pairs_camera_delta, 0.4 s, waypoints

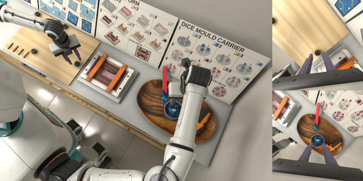R 177 48 778, 0 33 94, 100 1 -1, 45. L -332 -166 1008, 0 33 95, 89 -43 15, 42. Base. Camera 962, 0 -33 -94

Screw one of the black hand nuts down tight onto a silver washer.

R: position x=+0 y=+0 z=+0 | L: position x=+0 y=+12 z=+35 rotation rx=-0.1 ry=-0.2 rz=+0.1
